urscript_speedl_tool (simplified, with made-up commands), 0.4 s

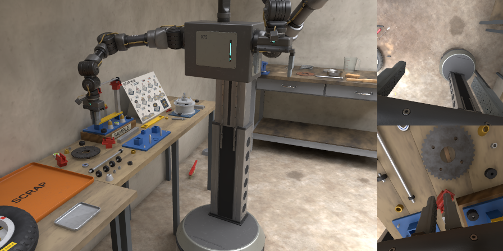R -492 611 1686, 0 100 0, -86 0 50, 13. L 297 245 1199, 0 100 0, -87 0 50, 110. Base. Camera 785, 0 35 94, 100 0 0

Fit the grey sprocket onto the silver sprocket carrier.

right: speedl(in_tool([0.000, 0.000, 0.000, 0.00, 0.00, 0.00]), a=5)
right: rq_move(225)
left: speedl(in_tool([0.000, 0.000, 0.000, 0.00, 0.00, 0.00]), a=5)
left: rq_move(0)
set_base([0.022, 0.000, -0.003])
